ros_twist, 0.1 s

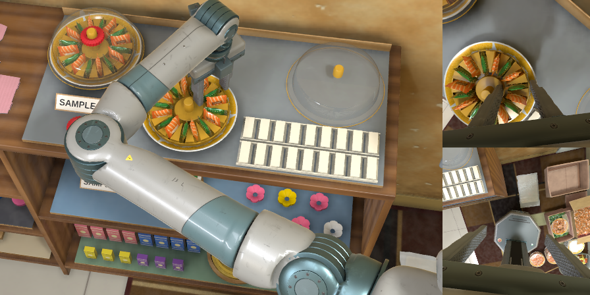R 356 65 1145, 0 0 -100, 0 -100 0, 128. L 450 642 887, 4 9 -100, 90 -43 0, 60. Base. Camera -352 167 2213, 44 25 -86, 47 -88 -1

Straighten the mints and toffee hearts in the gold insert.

right_twist: {linear: {x: 0.000, y: 0.000, z: 0.000}, angular: {x: 0.00, y: 0.00, z: 0.00}}
right_gripper: {position: 0.128}
left_twist: {linear: {x: 0.000, y: 0.000, z: 0.000}, angular: {x: 0.00, y: 0.00, z: 0.00}}
left_gripper: {position: 0.066}
cmd_vel: {linear: {x: 0.000, y: 0.000}, angular: {z: 0.00}}
